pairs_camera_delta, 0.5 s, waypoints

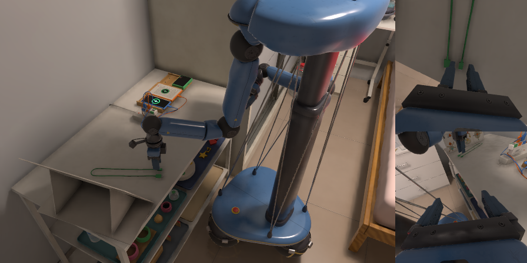R 204 -149 1579, -62 75 -22, -72 -45 52, 92. L -176 140 1363, 0 74 67, 5 -67 74, 30. Base. Camera 1054, -1 -75 -67

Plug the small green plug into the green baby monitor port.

R: position x=+0 y=+0 z=+0 | L: position x=+1 y=+22 z=+23 rotation rx=-0.6 ry=-0.2 rz=-1.3 | base forward=+0 left=+0 turn_left=+0.0
